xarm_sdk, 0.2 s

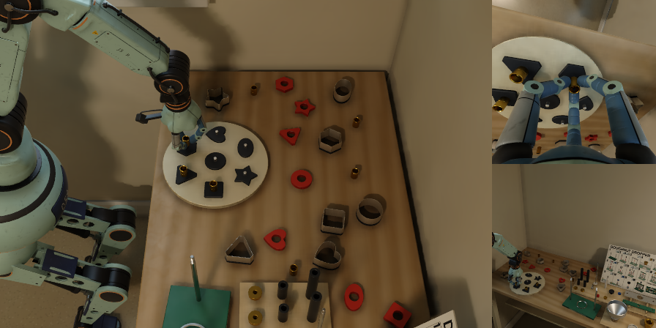R 369 46 847, 3 9 -100, 34 94 9, 13, tips 0 -14 146, 13 7 145, -12 7 146. Base. Camera 503 -876 1987, 1 60 -80, 100 -2 0
arm.set_servo_cartesian([368.9, 46.2, 846.9, 174.9, -0.2, 160.2])
arm.set_gripper_position(77)
arm.move_thumb(0.0, -14.4, 145.6)
arm.move_index(13.0, 6.8, 145.5)
arm.move_middle(-12.4, 7.0, 145.8)
base.move(0.0, 0.0, 0.0)

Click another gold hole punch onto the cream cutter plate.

arm.set_servo_cartesian([368.9, 46.2, 843.9, 174.9, -0.2, 160.2])
arm.set_gripper_position(0)
arm.move_thumb(0.0, -8.1, 142.6)
arm.move_index(4.9, 2.1, 141.5)
arm.move_middle(-4.4, 1.0, 140.8)
